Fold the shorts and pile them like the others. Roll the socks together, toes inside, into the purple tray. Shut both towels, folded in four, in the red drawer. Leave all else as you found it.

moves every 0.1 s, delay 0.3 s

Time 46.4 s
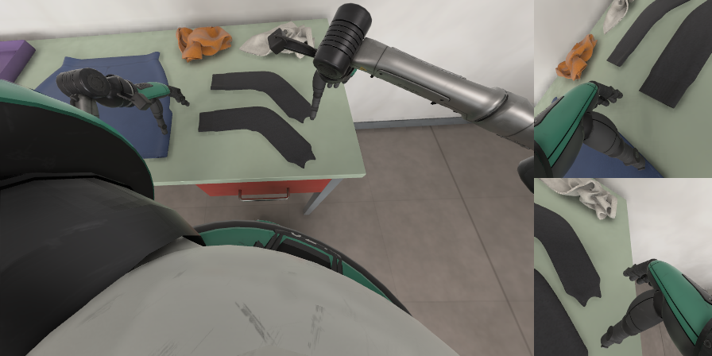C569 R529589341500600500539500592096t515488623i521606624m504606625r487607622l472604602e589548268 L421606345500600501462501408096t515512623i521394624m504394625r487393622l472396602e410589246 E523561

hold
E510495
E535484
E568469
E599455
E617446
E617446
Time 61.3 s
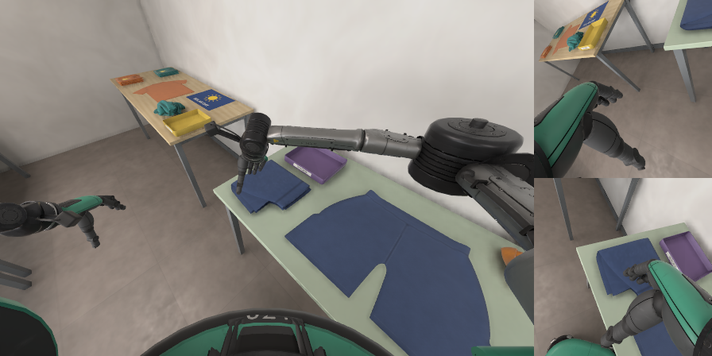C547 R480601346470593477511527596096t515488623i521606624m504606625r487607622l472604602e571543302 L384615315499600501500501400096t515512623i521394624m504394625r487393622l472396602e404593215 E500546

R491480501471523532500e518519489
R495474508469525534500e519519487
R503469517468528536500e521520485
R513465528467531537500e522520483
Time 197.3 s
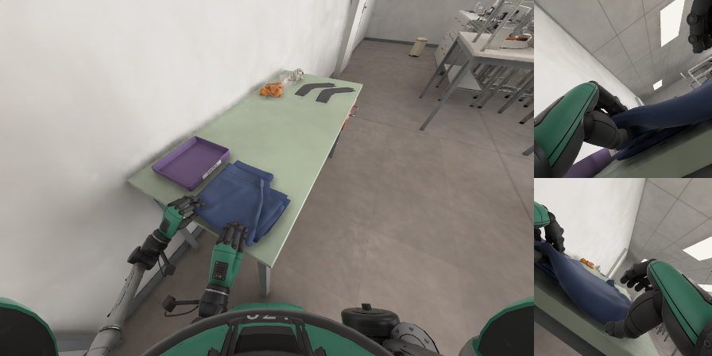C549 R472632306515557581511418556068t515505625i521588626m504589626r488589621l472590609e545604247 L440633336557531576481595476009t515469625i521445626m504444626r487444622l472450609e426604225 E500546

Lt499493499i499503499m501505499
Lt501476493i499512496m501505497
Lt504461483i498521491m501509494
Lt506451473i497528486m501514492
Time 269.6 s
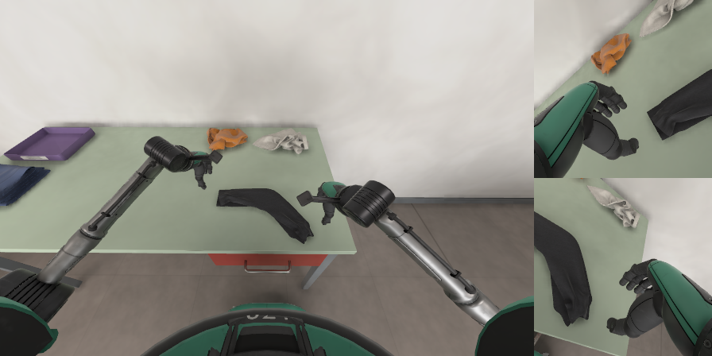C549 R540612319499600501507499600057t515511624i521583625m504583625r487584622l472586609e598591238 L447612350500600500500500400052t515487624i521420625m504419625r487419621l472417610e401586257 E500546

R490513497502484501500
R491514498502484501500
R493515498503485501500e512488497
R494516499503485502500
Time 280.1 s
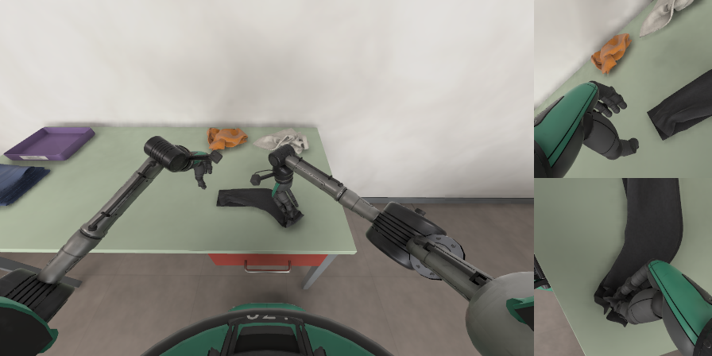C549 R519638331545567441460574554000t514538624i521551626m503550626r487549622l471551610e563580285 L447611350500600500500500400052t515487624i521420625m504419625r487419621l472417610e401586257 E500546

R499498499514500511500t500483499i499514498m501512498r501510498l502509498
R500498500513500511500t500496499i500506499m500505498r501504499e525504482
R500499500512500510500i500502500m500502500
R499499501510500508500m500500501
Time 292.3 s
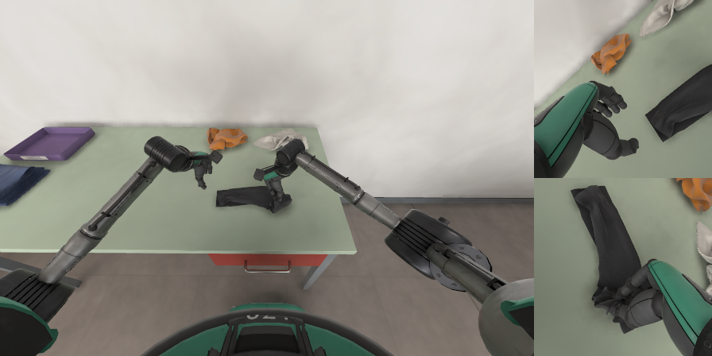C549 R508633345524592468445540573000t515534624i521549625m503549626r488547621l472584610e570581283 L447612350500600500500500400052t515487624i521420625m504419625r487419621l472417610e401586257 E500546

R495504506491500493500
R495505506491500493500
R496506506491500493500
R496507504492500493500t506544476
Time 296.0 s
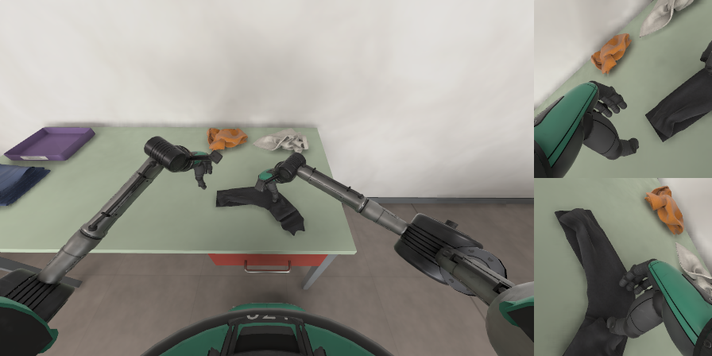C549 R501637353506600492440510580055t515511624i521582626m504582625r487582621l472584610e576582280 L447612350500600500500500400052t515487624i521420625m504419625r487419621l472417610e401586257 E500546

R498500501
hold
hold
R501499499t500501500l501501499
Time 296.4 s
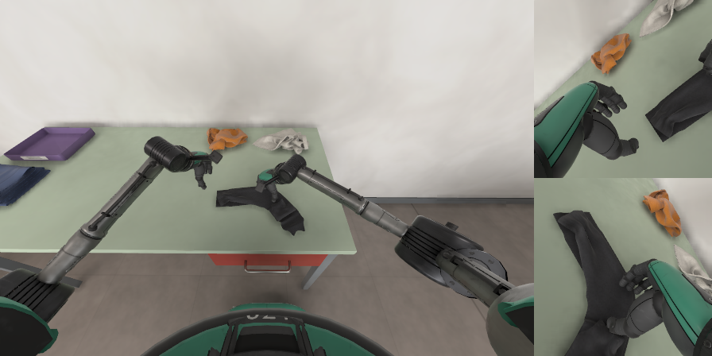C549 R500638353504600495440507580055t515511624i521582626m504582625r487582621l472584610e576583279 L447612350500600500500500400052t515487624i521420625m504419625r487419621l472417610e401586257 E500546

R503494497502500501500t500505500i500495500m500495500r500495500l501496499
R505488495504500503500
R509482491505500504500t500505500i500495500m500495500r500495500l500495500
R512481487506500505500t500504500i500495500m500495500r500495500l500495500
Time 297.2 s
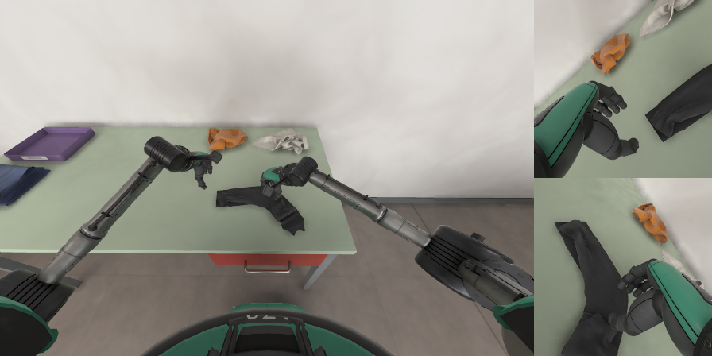C549 R503631350498600503440497580043t515517624i521575626m504576625r487576622l473578609e584583274 L447612350500600500500500400052t515487624i521420625m504419625r487419621l472417610e401586257 E500546

R519498476501500501500i500502500
R520498475
R519499475
R517500477500500501500
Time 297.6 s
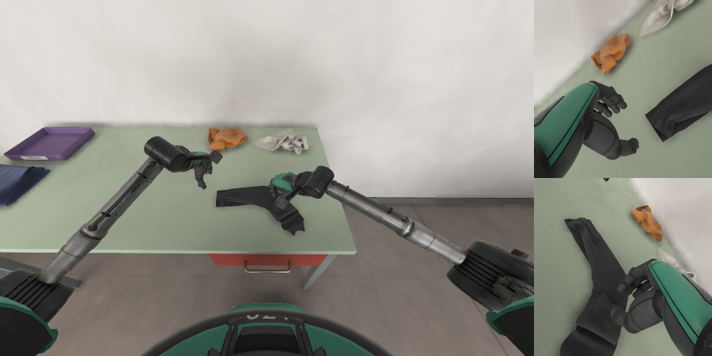C549 R511629341496600506440493580031t516525624i521570625m504573625r487574622l473576609e594582267 L447612350500600500500500400052t515487624i521420625m504419625r487419621l472417610e401586257 E500546

R514500481
R510500486
R505500493
hold
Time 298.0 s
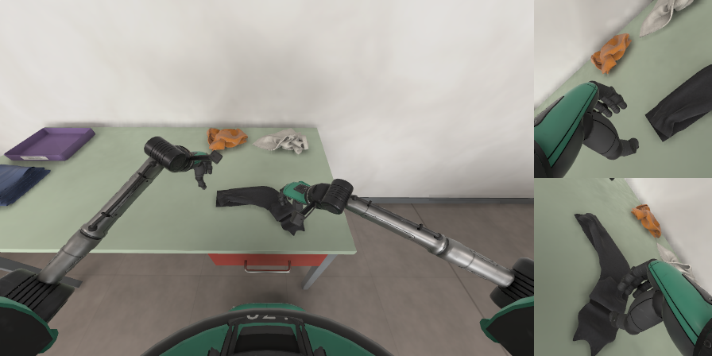C549 R519629331494600507441491580037t515521624i521573625m504573625r487574622l473576609e604579258 L447612350500600500500500400052t515487624i521420625m504419625r487419621l472417610e401586257 E500546

hold
R502507497501500500500
R505514494
R506518492501500501500
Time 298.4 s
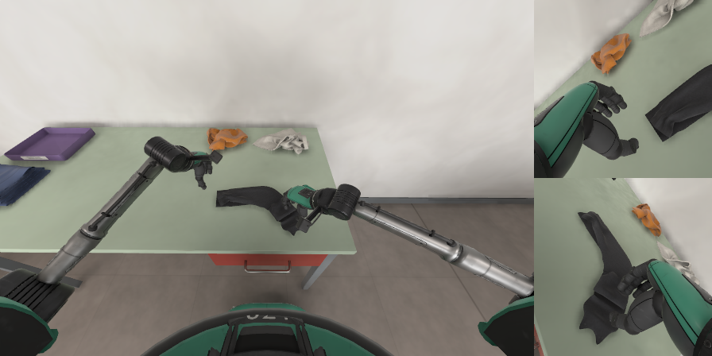C549 R521629328494600507441491580037t515521624i521573625m504573625r487574622l473576609e607577255 L447612350500600500500500400052t515487624i521420625m504419625r487419621l472417610e401586257 E500546

R505517492501500501500
R505517492501500501500
R505516493501500501500
R503510495
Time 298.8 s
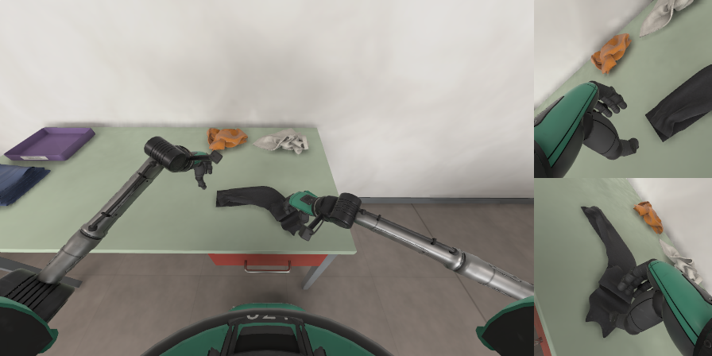C549 R523635326494599508441489580037t515521624i521573625m504573625r487574622l473576609e608578252 L447612350500600500500500400052t515487624i521420625m504419625r487419621l472417610e401586257 E500546

R501504498
hold
hold
R500502500499500499500
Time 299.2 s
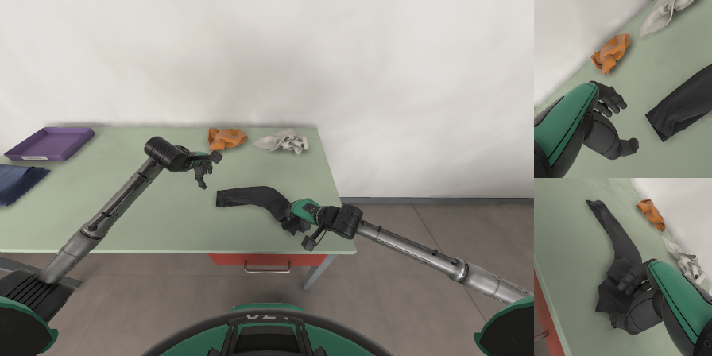C549 R524640323493599509441488580037t515521624i521573625m504573625r487574622l473576609e609578249 L447612350500600500500500400052t515487624i521420625m504419625r487419621l472417610e401586257 E500546

R500504501498500499500
R499506501498500498500
R499506501498500498500
R499506500498500498500
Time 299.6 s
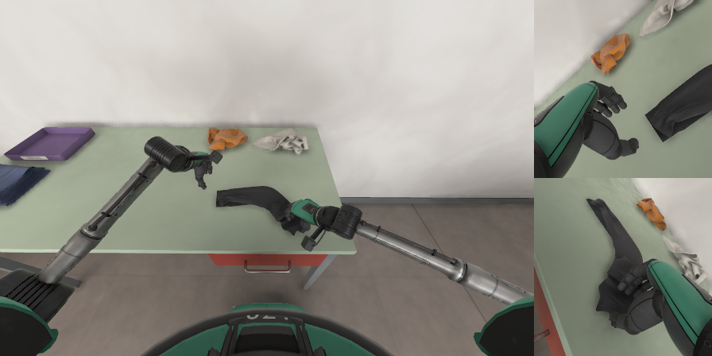C549 R524641323493599509441489580037t515521624i521573625m504573625r487574622l473576609e608578249 L447612350500600500500500400052t515487624i521420625m504419625r487419621l472417610e401586257 E500546

R500505500498500499500
R500503500
hold
hold
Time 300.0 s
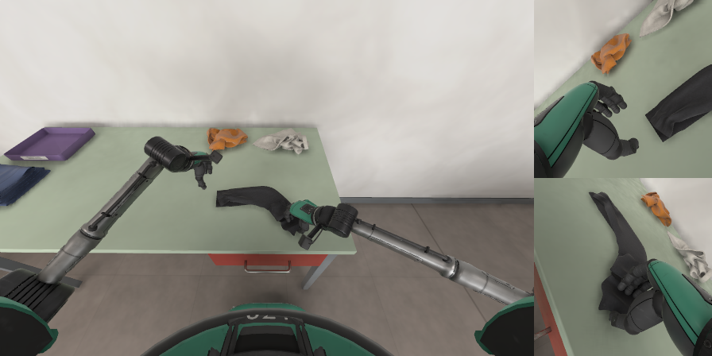C549 R524643324496600506440493580037t515521624i521573625m504573625r487574622l473576609e607580250 L447612350500600500500500400052t515487624i521420625m504419625r487419621l472417610e401586257 E500546

R500503500t500504500i500496500m500496500r500495500l500494500
R499503501
R499503502501500500500i500496500m500496500r500495500l500495500
R499503502502500501500t500505500i500496500m500496500r500495500l500495500
R499503502i500496500m500496500r500495500
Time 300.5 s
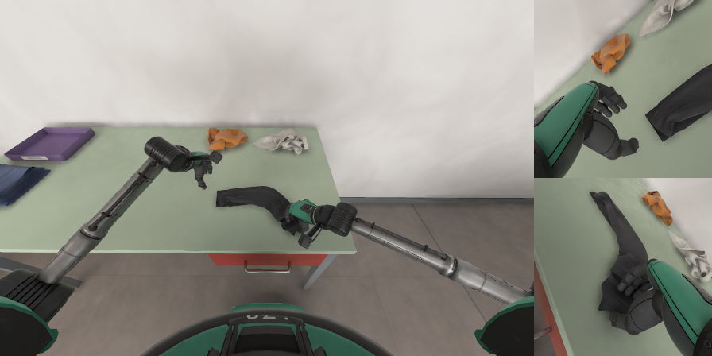C549 R524643324496600505440494580036t515521624i521572625m504572625r487572622l473574609e607580251 L447612350500600500500500400052t515487624i521420625m504419625r487419621l472417610e401586257 E500546

R499503502t500505500i500496500m500496500r500495500l500495500
R499503503502500501500t500506500i500496500m500496500r500495500l500496500
R499503503502500502500t500506500i500496500m500496500r500495500l500496500
R499504502502500502500t500506500i500496500m500495500r500495500l500496500
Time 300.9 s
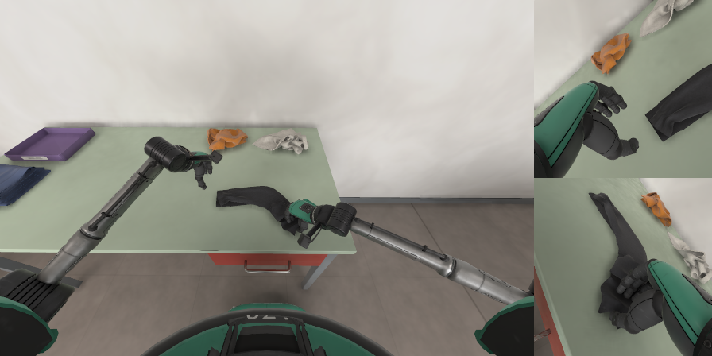C549 R523643324496600506440493580029t515522625i521566625m504566625r487565622l473567609e606580251 L447612350500600500500500400052t515487624i521420625m504419625r487419621l472417610e401586258 E500546

R499504501502500502500t500507499i500496500m500495500r500495500l500496500
R499504501503500502500t500507499i500496500m500495500r500495500l500496500
R499504502503500502500t500507500i500496500m500495500r500495500l500496500
R499503502503500502500i500495500m500495500r500495500l500496500
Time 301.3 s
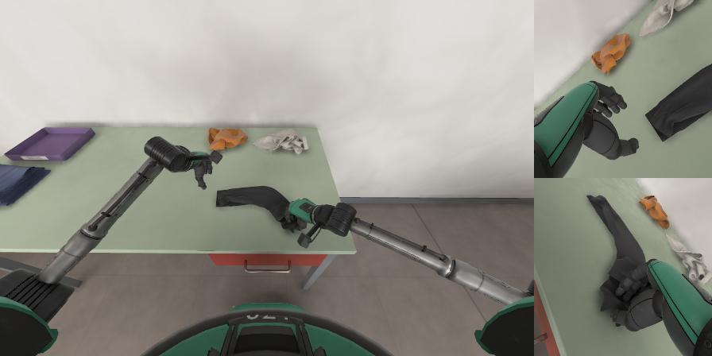C549 R523643325494599508440490580019t515526625i521561625m504560625r487558622l472561609e606580251 L447612350500600500500500400052t515487624i521420625m504419625r487419621l472417610e401586258 E500546

R499503502504500503500t500504500i500495500m500495500r500495500l500496500
R499504501505501503500t500506500i500495500m500495500r500495500l500495500
R499504501505501504500t500506500i500495500m500495500r500496500l500495500
Rt500505500i500495499m500495500l500495500
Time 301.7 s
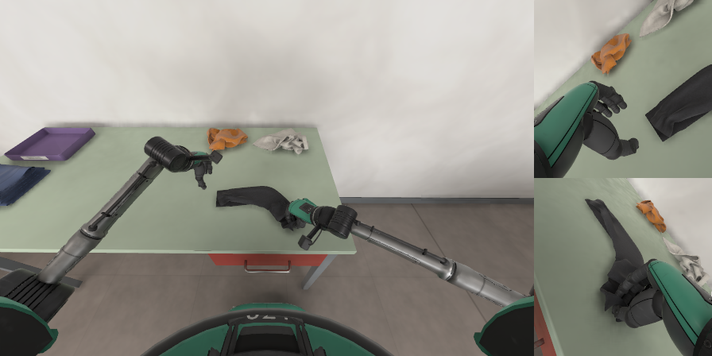C549 R522643326491599511441486579008t515532625i521556625m504555625r487553622l472557609e606581250 L447612350500600500500500400052t515487624i521420625m504419625r487419621l472417610e401586258 E500546

Rt500507499i500494498m500495499
Rt501512497i500493498m500496498
Rt503528488i499485494m501491495
Rt506542477i497476488m501487492
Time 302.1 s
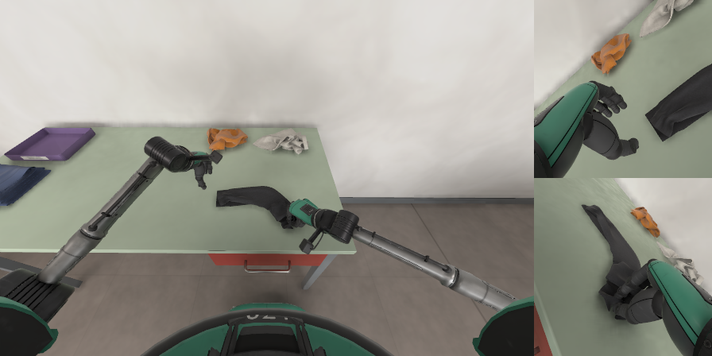C549 R522643327487598517442479578001t515535625i521551626m504551627r487547622l472550609e606581248 L447612350500600500500500400052t515487624i521420625m504419625r487419621l472417610e401586258 E500546

Rt507546473i495474486m501485491
Rt506544474i493476487
Ri495474486
Ri496473486m501484491
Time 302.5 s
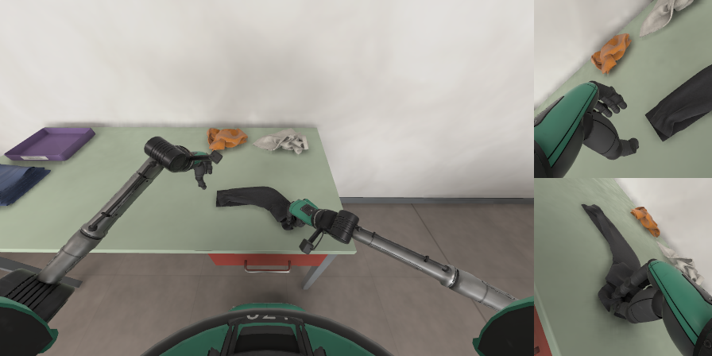C549 R522643327487598517442479579000t515539625i524550626m506551627r487547622l472549609e606582247 L447612350500600500500500400052t515487624i521420625m504419625r487419621l472417610e401586257 E500546

hold
R501502500
R501500501498500498500t508544473
R501497502496500497500m503484491
R499492503495500496500
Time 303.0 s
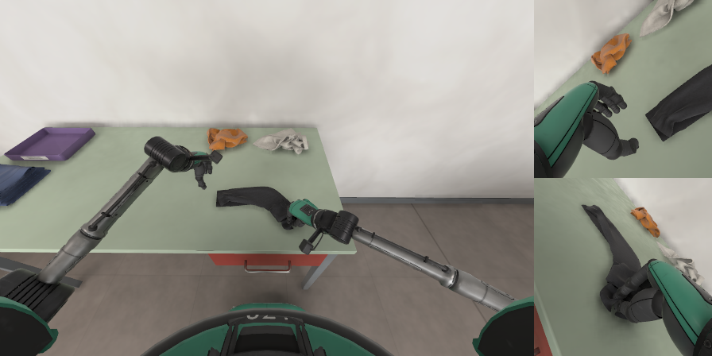C549 R521643327487598517442478578000t514539624i522551626m503551627r487547622l472549609e606582247 L447612350500600500500500400052t515487624i521420625m504419625r487419621l472417610e401586258 E500546

R498490503495500496500
R497489504494499496500
R497490504494500496500
R497490505495500496500
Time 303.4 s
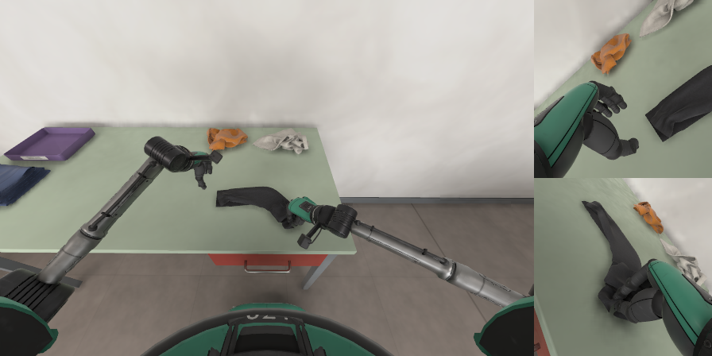C549 R522641327491599512441485580000t514539624i522551626m503550626r487547622l472549609e606581250 L447612350500600500500500400052t515487624i521420625m504419625r487419621l472417610e401586257 E500546

R496491506496500496500
R495491508496500496500
R494491509496500497500
R493491509495500497500e491498518
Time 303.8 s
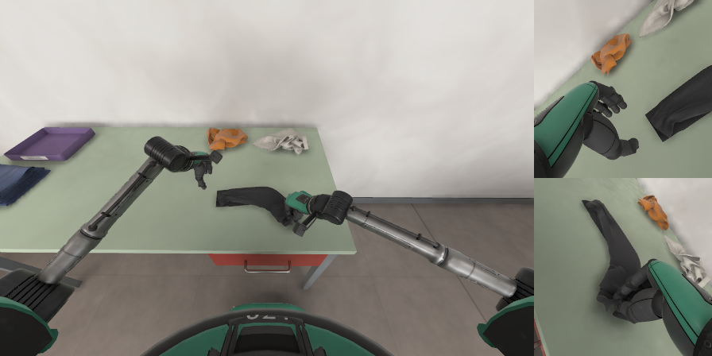C549 R521637329497600504440495580000t514540624i522551626m502550626r487547622l472549609e604580255 L447612350500600500500500400052t515487624i521420625m504419625r487419621l472417610e401586257 E500546

R494493509495500497500
R493495510496500497500
R493497510496500497500
R493498509496499497500
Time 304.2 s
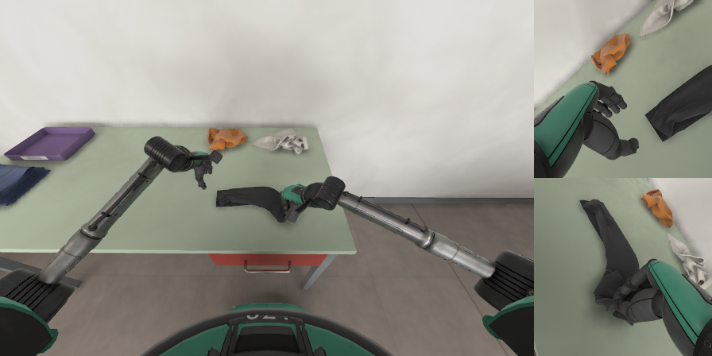C549 R518634332502600497441503580000t514540624i522551626m502550626r487547622l472549609e601580262 L447612350500600500500500400052t515487624i521420625m504419625r487419621l472417610e401586257 E500546

R493499510496500497500
R493500511497500497500
R493501511497500496500
R493502510496500496500
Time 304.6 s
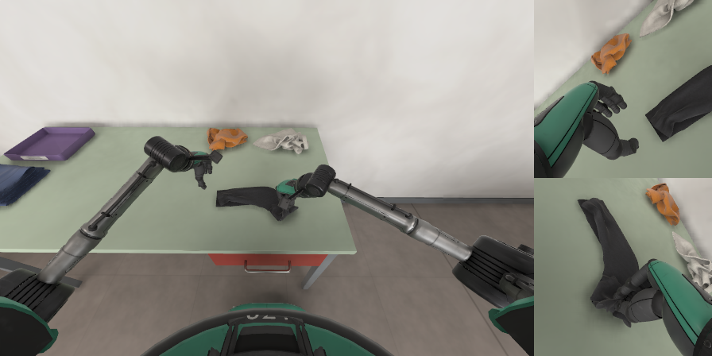C549 R516633336506599491440510580000t514540624i522551626m503550626r487547622l472549609e595580268 L447611350500600500500500400052t515487624i521420625m504419625r487419621l472417610e401586257 E500546

R492502509496500497500
R493502508497500498500
R495503507
R497506505
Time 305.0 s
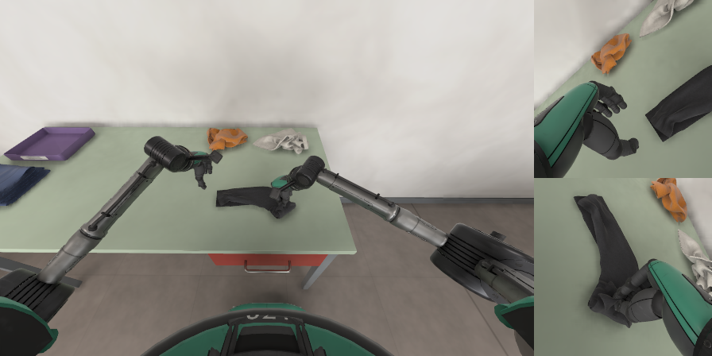C549 R513633340511598486441518579000t514540624i522551626m503550626r487547622l472549609e589580274 L447611350500600500500500400052t515487624i521420625m504419625r487419621l472417610e401586257 E500546

R498507503500500500500
R499506502
R500504501
hold
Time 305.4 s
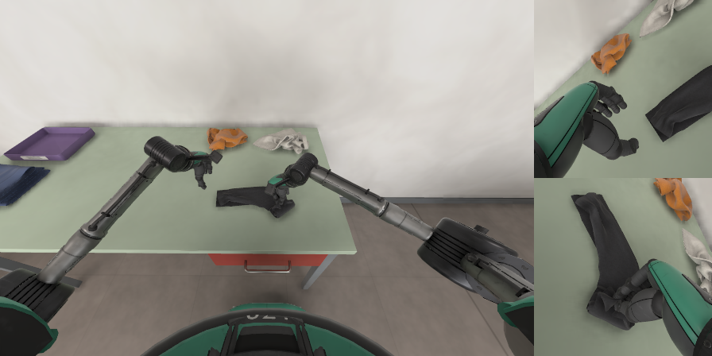C549 R511635342512598484442520579000t514540624i522551626m502550626r487547622l472549609e585581277 L447612350500600500500500400052t515487624i521420625m504419625r487419621l472417610e401586257 E500546

hold
hold
hold
hold
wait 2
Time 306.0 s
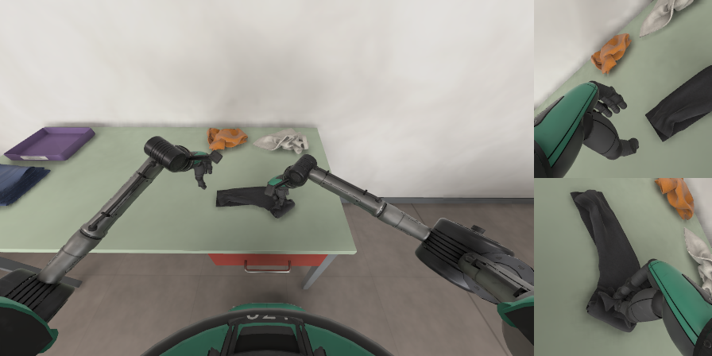C549 R511637343512598483442520579000t514540624i522551626m502550626r487547622l472549609e584581277 L447612350500600500500500400052t515487624i521420625m504419625r487419621l472417610e401586257 E500546

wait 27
R499501500502500501500
R499503500503500502500
R500504500504500503500
R500504500505500504500
R500504500505500504500
R499504500504500503500
hold
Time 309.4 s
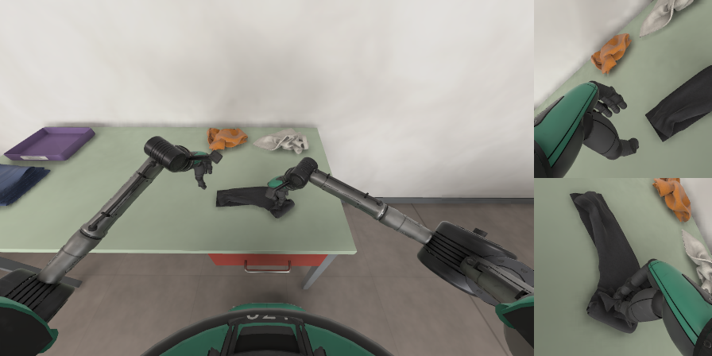C549 R510637343510599486441517579000t514540624i522551626m502550626r487547622l472549609e585582275 L447612350500600500500500400052t515487624i521420625m504419625r487419621l472417610e401586257 E500546

R500501500501500501500
hold
hold
R500501500
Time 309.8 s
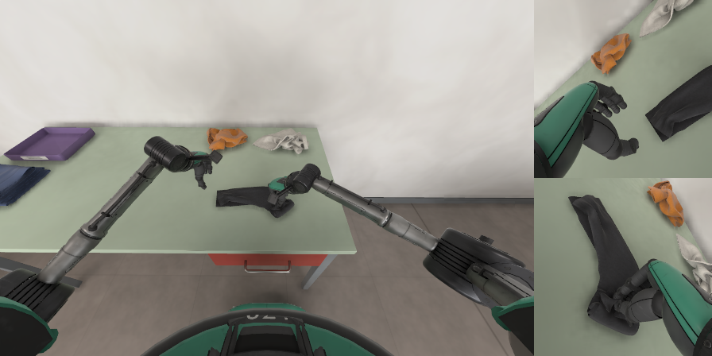C549 R510639344506600493440509580000t514540624i522551626m502550626r487547622l472549609e586583273 L447611350500600500500500400052t515487624i521420625m504419625r487419621l472417610e401586257 E500546

R500503500
R500503500
hold
hold
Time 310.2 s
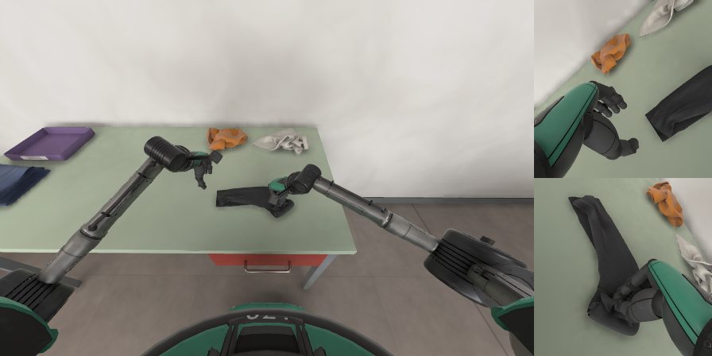C549 R510639344505600493440508580000t514540624i522551626m502550626r487547622l472549609e587583273 L447612350500600500500500400052t515487624i521420625m504419625r487419621l472417610e401586257 E500546

R500499500503500502500t508543474m503485492
R500499500506500505500t505530485i498485493m502494495r499507501l498507501
R500500501506500505500t502501497i499508500m501513500r499517501l498517502
R499500501505500504500t501479500i500521500m501521500r500528501l500524501
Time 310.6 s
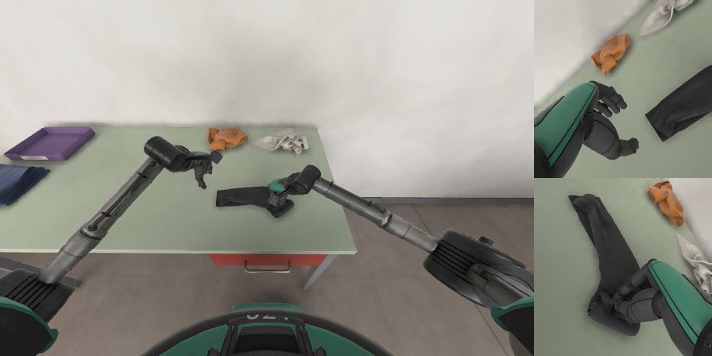C549 R510640344505600493440509580000t514540624i522551626m502550626r487547622l472549609e587583272 L447612350500600500500500400052t515487624i521420625m504419625r487419621l472417610e401586257 E500546

R498499502504500502500t501474501i499523499m501523500r500519500l502522499
R498499502503500502500t501477501i499519499m501515499r501509498
R498500502t500492500i499507499m500506499r501504499
R499500502501500501500t500499500
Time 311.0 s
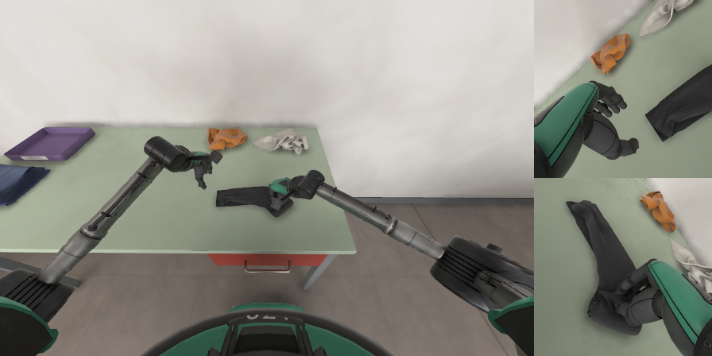C549 R509640344499600501440499580009t515537623i522560626m504562626r486564623l470565611e589584269 L447611350500600500500500400052t515487624i521420625m504419625r487419621l472417610e401586257 E500546

R498499502502500501500i500499500r500503500
R499499502502500501500t500501500
R499499502501500501500
R499499502501500501500
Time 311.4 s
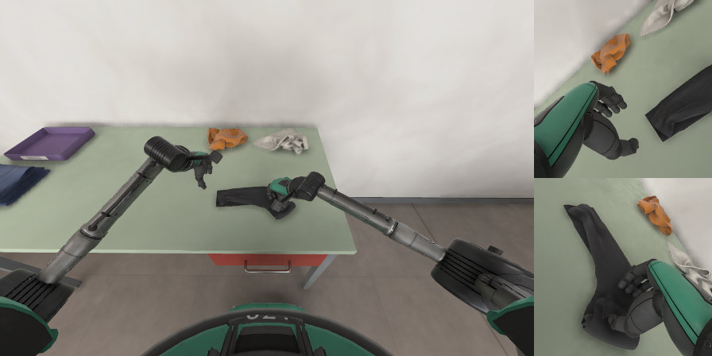C549 R509640345497600504440495580045t515516624i521577625m504577625r488576622l472579609e589585269 L447612350500600500500500400052t515487624i521420625m504419625r487419621l472417610e401586257 E500546

R498499502501500501500
R498500502501500501500
R498500502
R498499502
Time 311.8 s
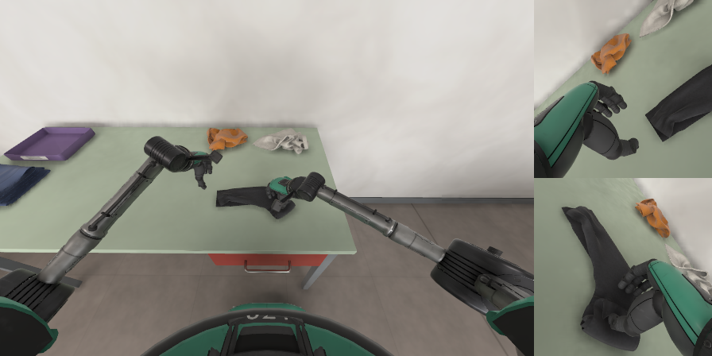C549 R508640346496600506440493580044t515517624i521576625m504577625r487577622l472579609e589585269 L447612350500600500500500400052t515487624i521420625m504419625r487419621l472417610e401586257 E500546

R499499501501500500500
hold
hold
hold
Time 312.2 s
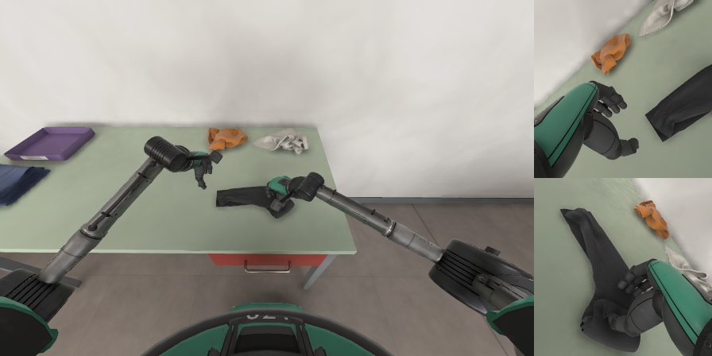C549 R507640347495600507440492580044t515517624i521576625m504577625r487577622l472579609e588585269 L447612350500600500500500400052t515487624i521420625m504419625r487419621l472417610e401586257 E500546

R498498503501500501500t500499500i500502500m500501500r500501500l501502500
R496497506502500502500
R493495508504500503500r500501500l500501500
R492493510504500503500
